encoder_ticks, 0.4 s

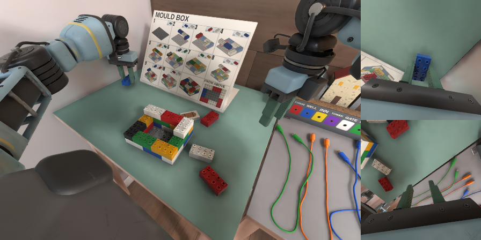R joints 141 0 -93 64 -72 96 -3, 551 42 129, -1 0 -100, 92 -39 -2, 41. L joints 124 60 -82 49 84 -97 12, 561 619 30, -1 0 -100, -40 92 1, 31. Torso joints 315. Base. Head 38 43. Camera 208 51 370, 58 44 -69, 61 -79 0
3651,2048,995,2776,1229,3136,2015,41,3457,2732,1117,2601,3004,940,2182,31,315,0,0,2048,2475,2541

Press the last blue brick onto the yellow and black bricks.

3651,2049,995,2778,1229,3136,2016,41,3514,2776,1134,2738,3007,857,2246,0,315,0,0,2048,2474,2542
